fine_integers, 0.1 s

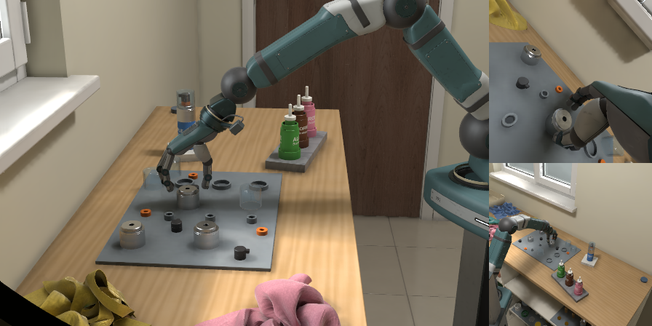R 646 -253 859, -1 0 -100, 91 -42 -1, 58, tips 15 10 124, 24 83 125, 6 83 125. Base. Camera 1145 991 1411, -42 -83 -35, -89 46 -1
64611,-25342,85893,-26418,-16904,46,5787,1483,1034,12417,2421,8298,12523,632,8345,12547,0,0,0

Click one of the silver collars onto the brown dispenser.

64624,-25352,83983,-26490,-16951,26,5807,1487,1013,12416,2419,8317,12523,629,8350,12542,12,-3,-3
